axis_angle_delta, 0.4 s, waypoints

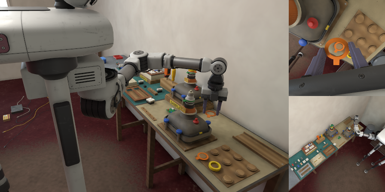R 762 -15 992, 0 -1 -100, 73 -68 0, 49. Base. Camera 92 -627 1470, 41 80 -43, 89 -45 2

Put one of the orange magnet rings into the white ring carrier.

position: -0.7 11.4 7.9; rotation: 0.01 0.01 1.00 26.3; gripper: 3.8
base: 0.0 0.0 0.0
